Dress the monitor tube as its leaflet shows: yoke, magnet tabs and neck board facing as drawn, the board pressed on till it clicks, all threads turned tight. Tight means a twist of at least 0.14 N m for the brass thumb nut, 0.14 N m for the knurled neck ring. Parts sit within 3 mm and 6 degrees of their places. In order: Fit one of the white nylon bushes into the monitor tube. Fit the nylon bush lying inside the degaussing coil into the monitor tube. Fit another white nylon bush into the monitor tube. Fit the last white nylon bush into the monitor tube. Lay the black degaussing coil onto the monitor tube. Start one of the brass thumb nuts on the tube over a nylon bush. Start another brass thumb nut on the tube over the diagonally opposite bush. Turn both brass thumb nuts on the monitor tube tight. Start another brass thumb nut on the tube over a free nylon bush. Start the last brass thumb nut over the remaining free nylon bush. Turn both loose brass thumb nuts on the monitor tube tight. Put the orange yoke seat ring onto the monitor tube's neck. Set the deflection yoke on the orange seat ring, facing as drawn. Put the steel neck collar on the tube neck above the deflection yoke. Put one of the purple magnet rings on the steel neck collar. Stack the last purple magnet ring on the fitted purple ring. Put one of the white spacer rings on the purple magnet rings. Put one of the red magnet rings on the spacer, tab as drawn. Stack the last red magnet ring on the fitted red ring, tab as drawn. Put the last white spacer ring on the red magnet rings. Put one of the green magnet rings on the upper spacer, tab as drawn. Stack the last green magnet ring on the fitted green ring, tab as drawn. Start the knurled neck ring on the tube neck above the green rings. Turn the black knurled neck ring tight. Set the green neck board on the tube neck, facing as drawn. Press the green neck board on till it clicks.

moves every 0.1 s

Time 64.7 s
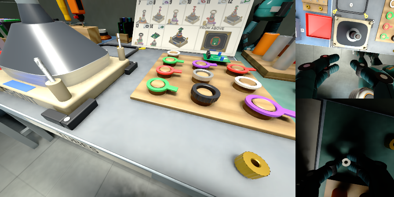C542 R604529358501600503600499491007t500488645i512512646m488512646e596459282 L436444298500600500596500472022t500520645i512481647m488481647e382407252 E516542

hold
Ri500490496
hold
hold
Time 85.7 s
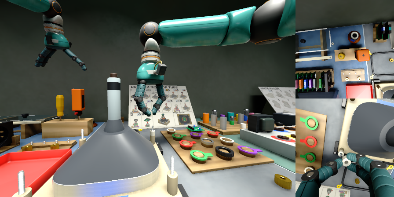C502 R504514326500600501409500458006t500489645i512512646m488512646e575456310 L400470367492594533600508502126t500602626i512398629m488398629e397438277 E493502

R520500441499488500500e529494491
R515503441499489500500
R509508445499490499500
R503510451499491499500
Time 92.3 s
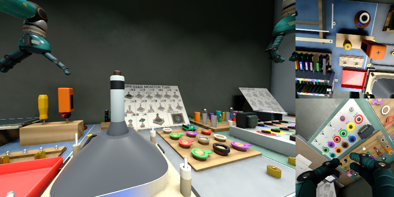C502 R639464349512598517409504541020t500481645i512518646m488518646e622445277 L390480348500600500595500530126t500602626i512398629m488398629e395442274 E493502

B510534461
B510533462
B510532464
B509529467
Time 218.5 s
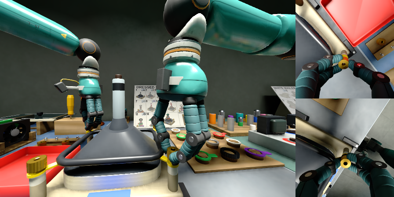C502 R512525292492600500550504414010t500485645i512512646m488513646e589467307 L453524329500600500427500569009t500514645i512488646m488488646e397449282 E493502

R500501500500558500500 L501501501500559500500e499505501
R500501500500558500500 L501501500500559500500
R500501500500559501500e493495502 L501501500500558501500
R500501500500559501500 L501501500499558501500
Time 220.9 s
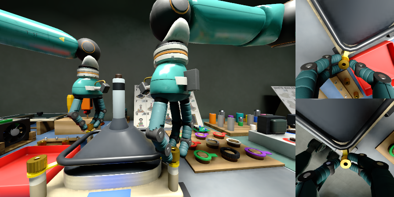C502 R511525291502600493569504573016t500482645i512514646m488516646e583459308 L453524328500600500455500411015t500517645i512485646m488485646e394460283 E493502

Rm500501500 Lt500502500i500498500
Ri500501500 Lt500501500
R500500500500496500500 L500500500500496500500i500499500m500498500
R500498500500476500500t500501500 L500498500500476500500t500501500i500499500
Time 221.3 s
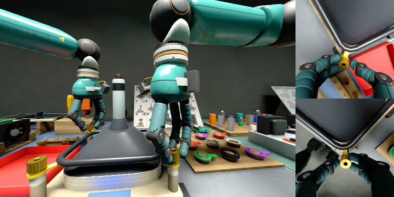C502 R511525291502600493563504577018t500481645i512516646m488516646e583459308 L453524328500600500461500408018t500518645i512483646m488483646e394460283 E493502

R500496499500455500500 L501496500500454500500i500499500
R501496499501445500500t500500499i500501500m500501500 L501496501500444500500i500499500m500499500
R501498499501443500500t500499500i500502500 L501498500500443500500e502494501
R501499499500442500500m500502500 L501500500501443500500i500499500
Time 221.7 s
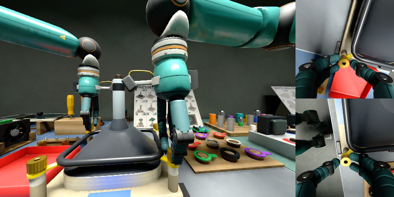C502 R512524291506600497487503599018t500482645i512517646m488517646e581461309 L453523328500600500541500409020t500519645i512482646m488482646e395458283 E493502

R500499500500442501500 L501500501501442500500
R500500501500443501500e501502500 L500500501500442500500e503494500
R501500501500443500500t500499500 L500500501500443500500
R501500501500443500500i500501500 L500500500500443500500
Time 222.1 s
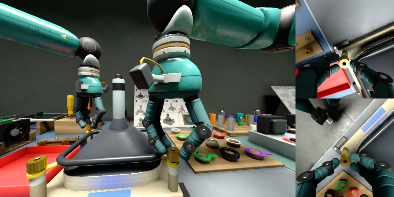C502 R512524291505600502416503554020t500481645i512518646m488518646e581462310 L453523328500600500596500472020t500519645i512482646m488482646e395456283 E493502

R501500500499443500500 L501500501501442500500
R501500501499442500500e505502499 L500500501501442500500e502493500
R501500501500442500500 L500500501500443500500
R500500500499443500500 L499499500500443500500
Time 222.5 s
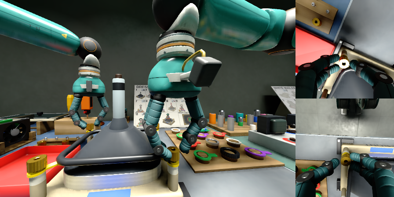C502 R512524292501600504404502471021t500480645i512518646m488518646e583463309 L453523329500600500584500555020t500519645i512482646m488482646e396453283 E493502

R499500500499443500500 L500500500500442500500
R499500501499443500500e504503499 L500500501500442500500e501493499
R500500501499442499500 L500500501501442500500
R500501501499442499500 L499500500501443500500
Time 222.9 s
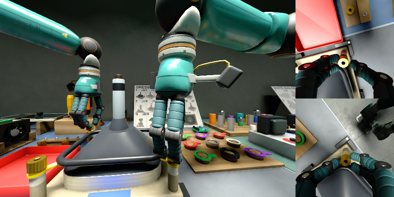C502 R512524292499600502459501409021t500480645i512518646m488518646e585466309 L453523329500600500512500599020t500519645i512482646m488482646e397451282 E493502

R499501500499442499500 L498501500500443500500e501495499
R499500500500443499500 L499500500500442500500
R499500500500443499500e499502501 L500499500500442500500
R499500500500442499500 L499500499500443500500e502491498
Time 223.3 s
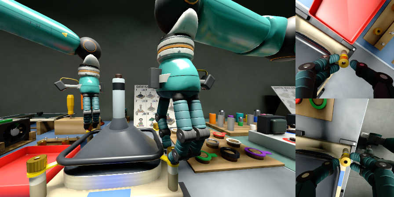C502 R511524292499600500543500410021t500480645i512518646m488518646e584467309 L453523329500600499432500574020t500519645i512482646m488482646e397449282 E493502

R499500500500442499500 L499500499501443500500
R499501499500443499500 L500501499501442500500
R500503499500446499500t500503500i500497500m500496500 L500503499500445500500t500497500i500504500m500503500
R500501500501462500500t500504500 L500502500500463499500t500496500m500504500
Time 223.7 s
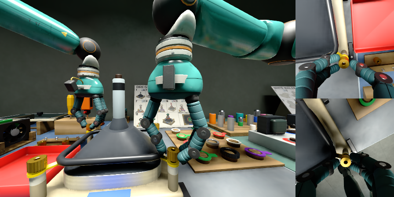C502 R511524292500600500595500469018t500482645i512517646m488517646e583470310 L453524328500600500400500502017t500518645i512483646m488483646e398446282 E493502

R500500500500481500500t500504500i500497500m500496500 L500500500500481500500t500496500i500504500
Rt500504500i500496500m500495500 L500499500500493500500t500501500i500504500m500504500
R500500500500499500500t500499500i500497501m500501500e501497500 L500500500i500499500m500504500
Ri500496501m500501500e501497500 Lt500501500i500499500m500505500
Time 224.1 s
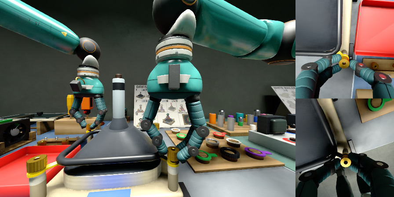C502 R511524292500600500598500478015t500483645i512514647m488515647e583470310 L453523328500600500400500492015t500518645i512485647m488487647e398446282 E493502

Rt500504498i500499499m500496498 Lt500493498i500505498m500503498
R500501500500504500500t500511496i500495497m500491497 L500500500500504500500t500489496i500509497m500506497
R500500500500524500500t500509497m500493498 L500500500500524500500t500492497i500507498m500504498e500499500
R500500501500545500500t500509497i500494498m500493498 L500500500500546500500t500491497i500507498m500506498
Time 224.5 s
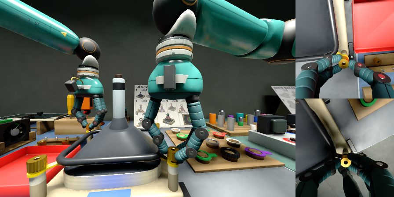C502 R511525292500600500589500455011t500485645i512513646m488513646e584469309 L453524329500600500401500517012t500515645i512486646m488487646e398446281 E493502

R501500501500555500500t500510497i500493498m500492498 L500500501500555500500t500490496i500508497m500507497
R501500500500557500500t500510496i500493497m500491497 L500500501500557500500t500489496i500509497
R501500500500557500500t500511496i500492497 L501500500500558501500
R501500500500558500500t500513494i500491496m500490496e501494499 L501500500500558501500i500510496m500508497e500504501
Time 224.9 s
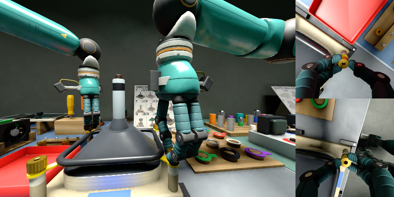C502 R512525292500600500525500403010t500486645i512513646m488513646e584469309 L453524329500600500448500586010t500515645i512486646m488488646e397450282 E493502

R501500500500558501500t500511495i500493497m500492496 L501500500499558500500t500490496i500509496m500507497
R501500500500557501500t500513495i500492497m500490496 L500500500499558500500i500509497
R500500499500557500500t500511496m500492497 L500500500500558500500
R500500499500558500500i500493498e499494500 L500500500500557500500e499503500
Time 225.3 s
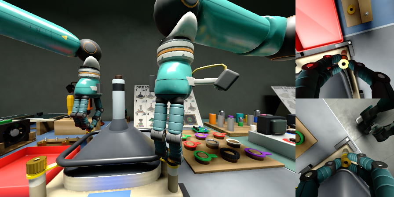C502 R512525292500600500443500418010t500486645i512513646m488513646e584467309 L453524329500600500532500595010t500515645i512486646m488488646e396453283 E493502

R500500499500558500500t500511495i500493497 L500500500500557500500
R500500499500557501500t500513494i500492497m500490496 L500500500500558500500t500489495i500510496m500508497
R500500499500557501500t500515493i500490496m500489495 L500500500500558500500t500490496i500509497m500507498
R500500499500558501500m500488495e500495499 L500500500500558500500t500488495i500510496m500508497e498503500
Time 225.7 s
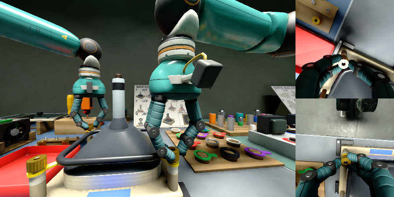C502 R512525292500600500400500490009t500486645i512513646m488512646e585465309 L454524329500600500593500537010t500514645i512487646m488488646e396454283 E493502

R499500499500558500500t500515493 L499500500500558500500t500487494i500511495m500510496
R499500499500557500500 L499500500500558500500t500485494i500513495m500511496
R499500500500557501500 L499500500500557500500t500485493i500512495
R499500500500558501500e500494499 L500500500500557500500i500512495e499502499
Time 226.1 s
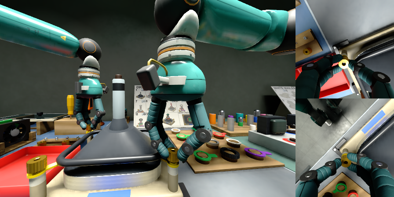C502 R512525291500600500428500569009t500486645i512513646m488512646e584464309 L454524328500600500589500454010t500515645i512487646m488488646e395457283 E493502

R499500500500558501500 L500500500500558500500
R498500500500557500500 L499500500500558500500
R498500501500557500500 L499500500499558500500t500487495i500510496m500509497
R499500501500558501500e499494499 L499500500499558500500t500490496i500508497m500506498e499503499
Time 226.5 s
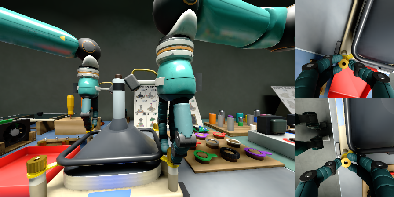C502 R512525291500600500505500600009t500486645i512513646m488512646e584462309 L453524328500600500522500402010t500515645i512487646m488488646e395458283 E493502

R499500501500558501500 L500500501500558500500t500489496i500509497m500507498
R499500501500554500500t500512495i500493497m500491497 L500500500500554500500t500491496i500507497m500506497
R499500501500537500500t500504498i500497499m500497499 L500500500500537500500t500497499i500503499m500502499
R500500501500519500500t500499500i500501500m500501500 L500500500500519500500t500501500i500499500m500499500
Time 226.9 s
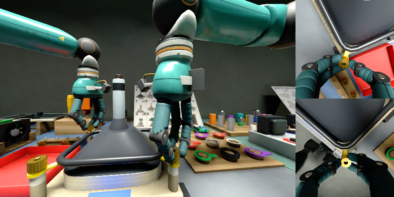C502 R511525291500600500565500576011t500486645i512513646m488513646e583460309 L453524328500600500458500409011t500516645i512486646m488487646e394460283 E493502

R500500501500507500500t500498500i500502500m500502500 L500500500500507500500t500502500i500498500m500498500
R500500500500502500500t500497500i500503500m500503500 L500500500499502500500t500503500i500497500m500497500
R500500500
L501500500500500500500t500501500
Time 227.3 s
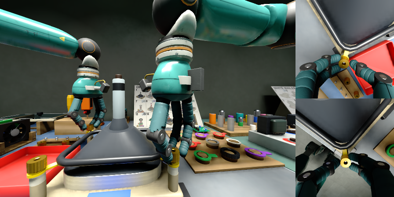C502 R511525291500600500568500573017t500482645i512516646m488516646e583460309 L453524328500600500454500411017t500519645i512484646m488485646e394460283 E493502

R500500500500496500500 L500500500500496500500
R500498500500476500500t500499500i500502500m500501500 L500499500500476500500t500499500e500494499
R501497500500454500500m500502500 L501497500500454500500
R502498500500444500500e502500499 L502497500501444500500t500501500i500499500m500498500
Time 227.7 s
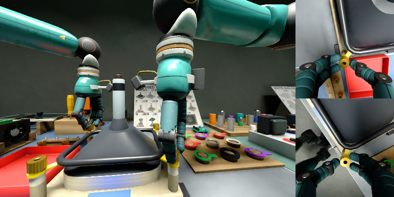C502 R512524291500600500529500596019t500481645i512517646m488517646e584460309 L453523328500600500499500400017t500518645i512483646m488484646e395458283 E493502

R501499500500442500500 L501500500500443500500t500501500
R501499500500442500500t500499500 L500500500500443500500i500499500m500498500
R501500500500442499500 L501500500501442500500e501494499
R501501500500441499500 L501500501501442500500i500499500
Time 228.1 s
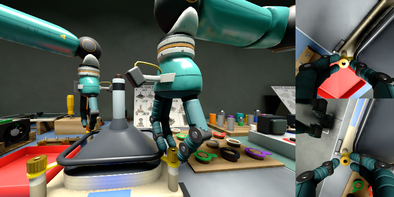C502 R512524291500600500445500584020t500481645i512518646m488518646e584462308 L454523328500600500575500434019t500519645i512482646m488482646e395457283 E493502

R500500500500441500500 L500499501500442500500t500501500
R500500501500442500500t500500501i500501501e501502500 L500500501500442500500e502494500
R500500501500442500500 L500500501500442500500
R500500501500442500500 L501500501500443500500
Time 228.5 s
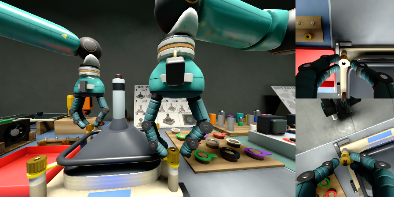C502 R512524292500600500401500511021t500480646i512519647m488518646e585464309 L454523329500600500599500515021t500520645i512482646m488482646e396455283 E493502

R500500501500442499500 L500500500500443500500
R500500501500442499500e499501500 L500500500501442500500e502493498
R500500501500442500500 L499500501501442500500
R500500500500442500500 L499500501500442500500
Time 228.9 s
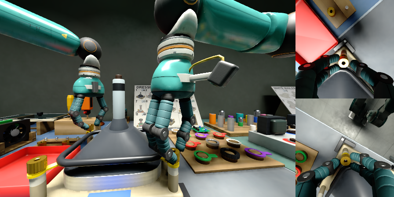C502 R512524292500600500427500431021t500481646i512519647m488518646e585465309 L454523329500600500553500585021t500520645i512482646m488482646e396453283 E493502

R500501500500442500500 L499500500500442500500e502493499
R499500501500442500500 L499500500500443500500
R499500500501442500500 L499499500501443500500
R499500500501441500500e498500500 L499499500501442500500
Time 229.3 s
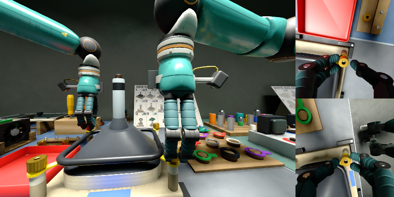C502 R512524292500600500506500400021t500481646i512519647m488518646e584468309 L453523329500600500470500595021t500520645i512482646m488482646e397450282 E493502

R499500500500441499500 L499500499500442500500
R499499500500442499500 L500500499500442499500
R499500499500442500500 L500501500500443500500e503492499
R500502499500442500500 L499502500500443500500
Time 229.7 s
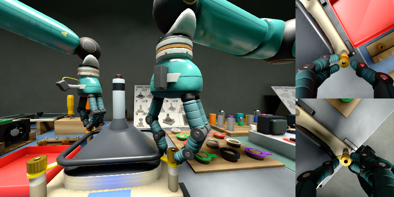C502 R511524292500600500581500441021t500481646i512519647m488518646e584469309 L453523329500600500408500539021t500520645i512482646m488482646e398447282 E493502

R500503499500445500500t500505500i500495500m500496501 L500502499500445500500t500496500i500504500m500503500
R500502500500462500500t500506500i500494500 L500502499500462500500m500504500
R500501500500481500500t500506500i500494500m500495500 L500501500500481500500t500496500i500504500
R500500500500493500500t500502499i500497499 Lt500501500i500504500m500504500
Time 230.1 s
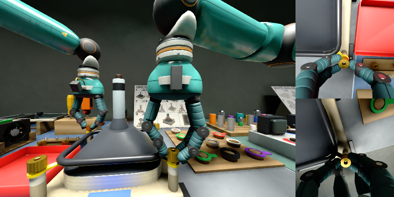C502 R511525292500600500599500485013t500485646i512514647m488515647e584471310 L453524328500600499400500492014t500517645i512485647m488485646e398446282 E493502

Rt500507497i500496498m500495498 Lt500501500i500499500m500504500
Rt500514494i500491496m500490496 Lt500499500i500501500m500499500
Rt500518491i500488495m500487494 Lt500492498i500504499m500503499
R500500500500504500500t500517492 L500500500500504500500t500489496i500508497m500506497
R501500500500525500500t500517492m500487495e499495499 L500500500500524500500t500492497i500506498m500505498
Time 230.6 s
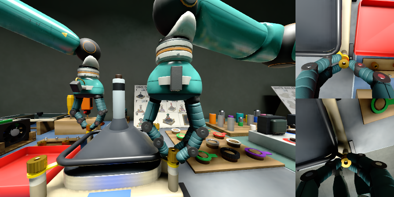C502 R511525292500600500599500483009t500486645i512512646m488513646e584471310 L453524328500600499400500494012t500516645i512486647m488487646e398446282 E493502

R501500500500546500500 L500500500500545500500t500492497i500507498m500506498
R501500501500556500500 L501500501500555500500t500490496i500508497m500507498
R501500500500558500500 L501500501500557500500e499505501
R501500500500558500500 L501500500500558500500t500489495i500509496m500507497
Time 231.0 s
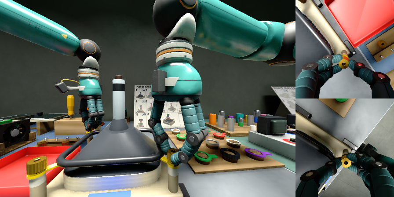C502 R511525292500600500559500419009t500486645i512512646m488513646e584470309 L453524329500600500423500564010t500515645i512487646m488488646e398449282 E493502

R501500500500558500500e502494500 L501500500500558500500t500487494i500510496m500509496
R501500500500559501500 L501500500500558500500t500486494i500511496m500510496
R500500500500559501500 L501500500500558500500t500485494e499505501
R500500500500558500500 L501500500500558501500
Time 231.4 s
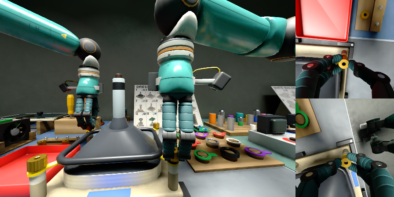C502 R512525292500600500476500403009t500487645i512512646m488513646e585468309 L453524329500600500500500600009t500514645i512487646m488488646e397451282 E493502

R500500499500558500500 L501500500500557501500
R500500499500558500500 L501500499499557500500e499505501
R500500500500559501500 L501500499499558500500t500488495i500510496m500509497
R499500500500559501500 L500500499500558500500t500490495i500509496m500507497
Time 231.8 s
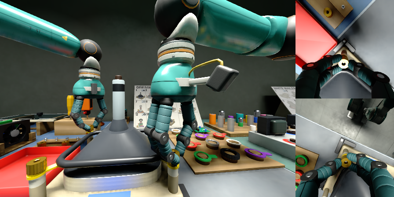C502 R512526292500600500410500456009t500487645i512512646m488513646e585467309 L454525329500600500576500565009t500514645i512487646m488488646e396454283 E493502

R499500500500558500500e499494500 L500500499500558500500t500488495i500510496m500509496e499503499
R499500500500558500500 L500500499500558500500t500487494i500511496m500510496
R499500500501559500500 L500500499500558500500t500486493i500512495
R499500500501559501500 L500500500499557500500
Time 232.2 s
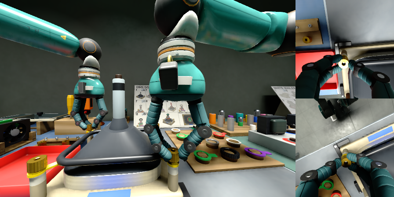C502 R512525291501600500409501541009t500486645i512512646m488513646e584464309 L454524328500600500599500484009t500514645i512487646m488488646e395456283 E493502

R499500501500558501500 L500500500499557500500t500488495i500510496m500509497e500502500
R499500501500558501500 L500500500500558500500t500490496i500508497m500507497
R499500501500558500500 L499500500500558500500m500508497
R499500501500558500500e499495500 L499500500500558500500t500491496m500507497
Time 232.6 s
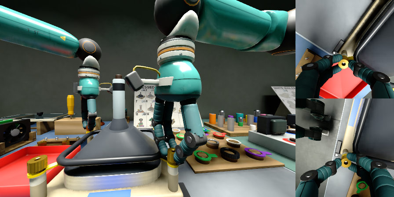C502 R512525291500600500472500596009t500486645i512512646m488513646e584464309 L454524328500600500552500415009t500514645i512487646m488488646e395458283 E493502

R499500501500559500500 L500500500500558500500
R500500501500559500500 L500500500499558500500e499503500
R500500501500555500500t500513495i500492497m500490496 L500500500499554500500t500493497i500506498m500505498
R500500501500538500500t500504498i500497499m500497499 L500500500500537500500t500498499i500502499m500502499
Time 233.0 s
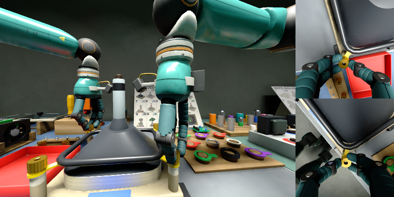C502 R511525291500600500555500584009t500486645i512512646m488513646e584462309 L453524328500600500471500404010t500515645i512487646m488488646e394459283 E493502

R500500501500519500500t500499500i500501500m500501500 L500500500500519500500t500501500i500499500m500499500
R501500501500507500500t500498500i500502500m500502500 L501500500500507500500t500502500i500498500m500498500
R501500500t500498500i500504500m500503500 L501500500500502500500t500503500i500497500m500497500
Rt500498500m500503500
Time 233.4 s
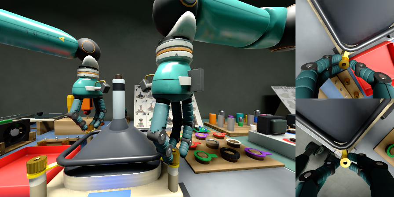C502 R511525291500600499569500573015t500483646i512514646m488515646e584462309 L453524328500600500454500411015t500517645i512485646m488485646e394460283 E493502

R500500500t500498499i500503500 Lt500501500
R500500500500496500500 L500500500500496500500t500499500
R500498500500476500500t500499500m500501500e501499500 L500498500500476500500t500500501i500499500m500498500
R500497499500454500500i500501500 L500497500500454500500t500501500i500498500e501492500
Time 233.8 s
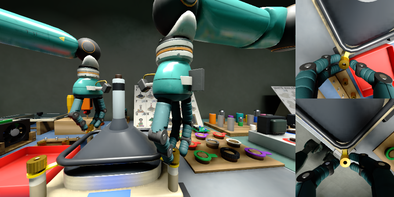C502 R511524291500600500557500582019t500481645i512517646m488517647e584461309 L453524328500600500468500405017t500518645i512483646m488484646e394459283 E493502

R500497499500444500500i500501501m500501500 L499497500500444500500t500501500
R500498500500442500500i500501501 L500498501500443500500t500501500
R501500500500442500500i500501500 L500501501500442500500
R501500501500442500500i500501500e501502500 L501500501500442500500e501494501
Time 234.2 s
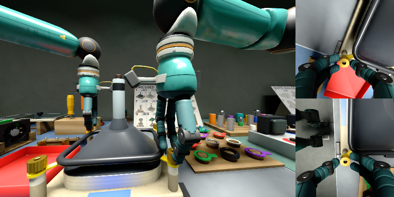C502 R512524291500600500475500597020t500481645i512518647m488518647e584463309 L453523328500600500550500414020t500519645i512482646m488482646e395457283 E493502

R501500500500441499500 L501499500500443500500
R501500500500441500500 L501499500501443500500
R501500501500442500500 L500500500501442500500
R501500501500442500500e500502500 L500500501500442500500e501493500
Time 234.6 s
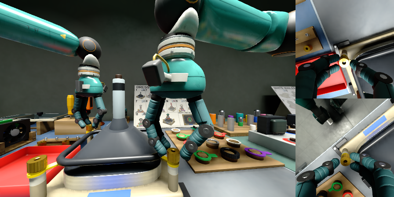C502 R512524291500600500410500543020t500481645i512518647m488518647e585465309 L454523328500600500598500482020t500519645i512482646m488482646e395455283 E493502

R500500501500442499500 L500500501500442500500
R500500501500442500500 L500500501500443500500
R499500501500442500500 L499500501500443500500
R499500501501442500500 L499500501500442500500e502492499
